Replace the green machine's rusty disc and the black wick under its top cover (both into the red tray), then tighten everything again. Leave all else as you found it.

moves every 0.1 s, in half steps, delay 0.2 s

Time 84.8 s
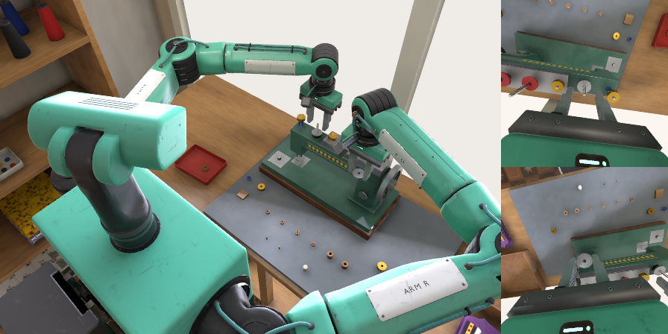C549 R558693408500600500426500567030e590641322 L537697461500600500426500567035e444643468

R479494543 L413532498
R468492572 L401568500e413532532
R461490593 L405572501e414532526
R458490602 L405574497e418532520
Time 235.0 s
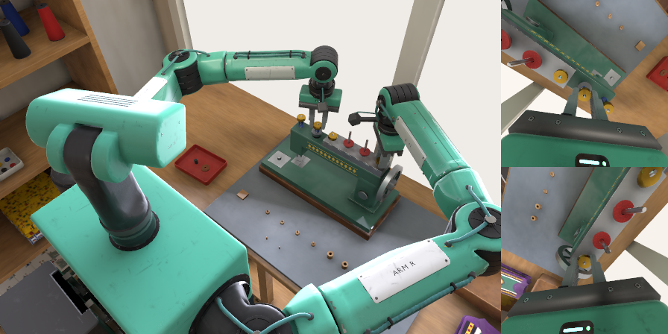C549 R577704426500600500507500600023e587646333 L537700461500600501407500537023e444653468

R498498498500616500500 L500498498498616500500
R498498498502616500500e496494504 L500498498500616500500e506498499
R498498498502616500500 L500498498500616500500
R498498498500616500500 L500498498498614500500
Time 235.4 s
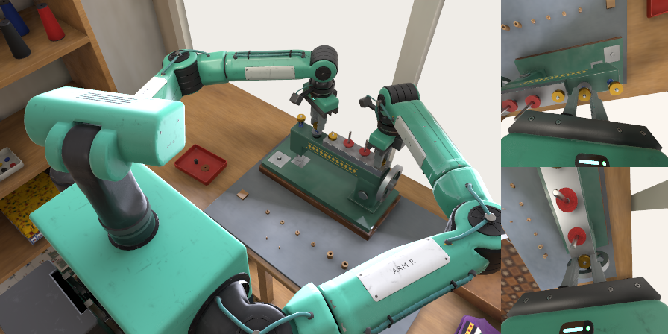C549 R577704426500600499578500563023e586645334 L537700461500600500464500593023e444653468

R498498498500614500500 L500498498498614500500
R498498498500614500500 L500498498498616498500e506500497
R498498498500616500500 L500498498498616498500
R498498498502616500500 L500498496498616500500
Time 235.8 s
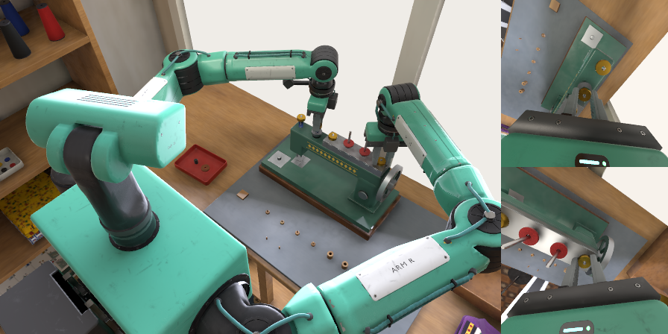C549 R577704426500600499599500486023e586644334 L537700461500600500544500590023e445653468

R498498498502616500500e496490504 L500498496500616500500e506500499
R498498498500616500500 L500498496498616500500
R498498498500616500500 L500498496498616500500
R498498498500614500500 L498498496498614500500e504502498
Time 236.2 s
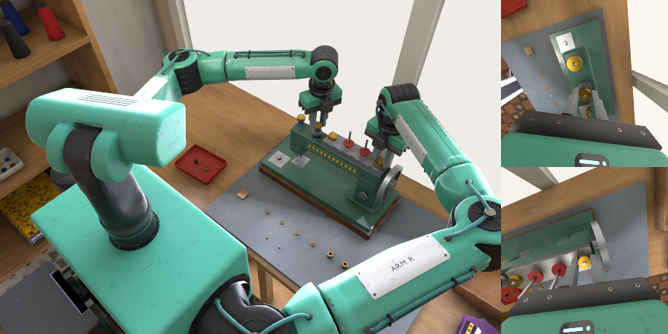C549 R577704426500600500556500417023e586642334 L537700461500600500596500528023e444652468

R498498498500614500500 L498498496498614500500
R498498498500616500500 L498498496498616500500
R498498498502616500500 L498498496498618500500e506502497
R498498498502614500500 L498498496498614500500
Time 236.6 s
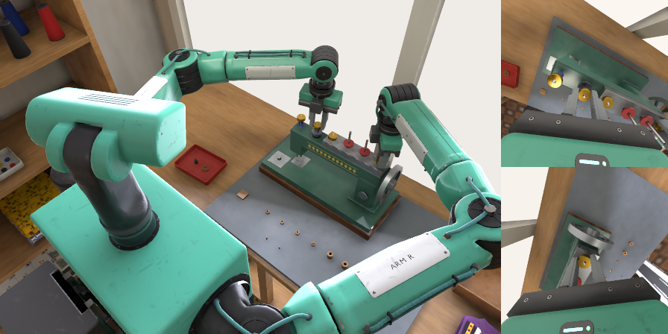C549 R577704426500600500478500402023e586640334 L537700461500600500586500449023e445652468

R498498498502596500500 L498498496498596500500
R498498498500572500511 L498498496498572500511
R498498498500540500500 L498498498498542500500
R498498498502516500500 L498498498
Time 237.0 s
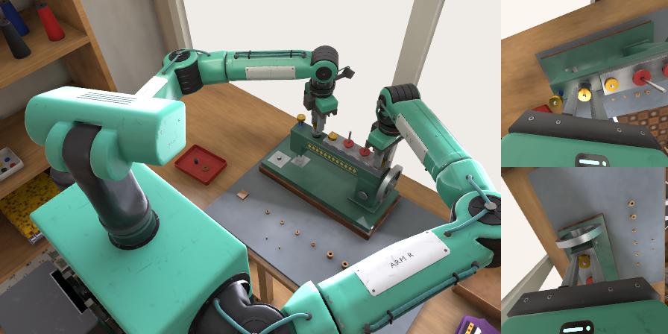C549 R577704426500600500418500442023e586638334 L538700461500600500530500405023e445652468

L498498498500502500500
R498498498500494500500 L498498498500494500500
R498498498500466500500e497504506 L498498498500464500500e506494497
R498498498500432500500 L498498498500432500500
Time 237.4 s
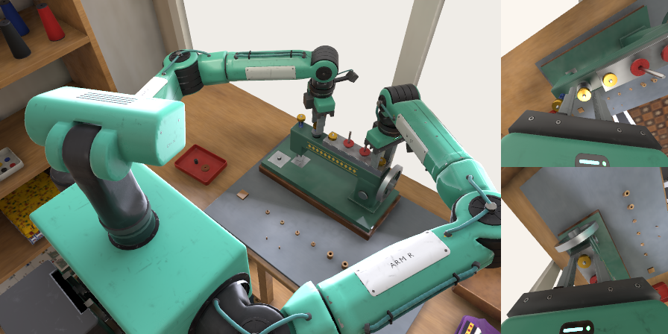C549 R577704426500600500413500451034e586638334 L537700461499600500519500402034e445653468

R498498498500406500500 L498496500502406500500
R498496498500392498500 L498498498502392500500
R498498498500386498500e499512506 L498500498502386500500e506500497
R498498498500384500500 L498498498500384500500
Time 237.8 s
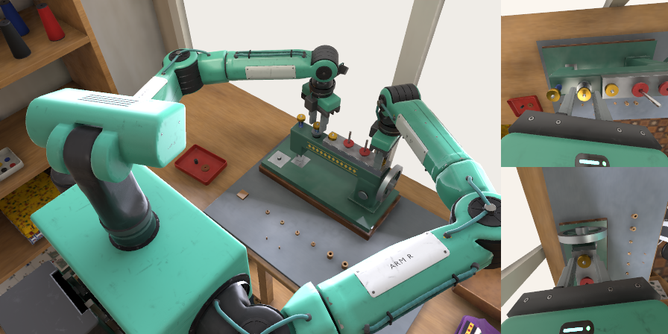C549 R577704426500600500456500410034e586640334 L538700461500600500572500430034e445653468

R498500498500384500500 L498496498500384500500
R500498498500386500500e499510506 L498498498500386500500e506502497
R498498498500386500500 L498500498502386500500
R498498498500384500500 L498498498502384500500
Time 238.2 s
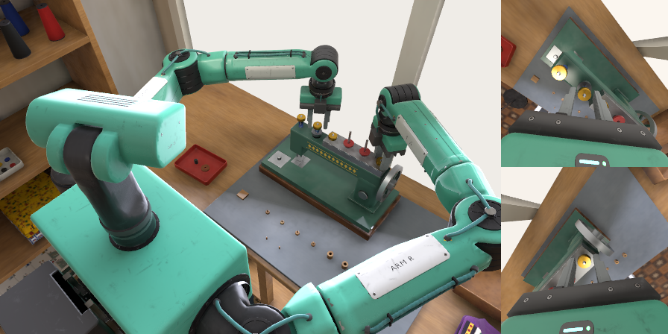C549 R577704426500600500527500404034e586641334 L538700461500600499600500495034e445653468

R498498498500384498500 L498498498500384500500e508504499
R498498498500384500500 L498498500500384500500
R498498498500386500500 L498498498500384500500e506500499
R498500498500384500500 L498500498500384500500
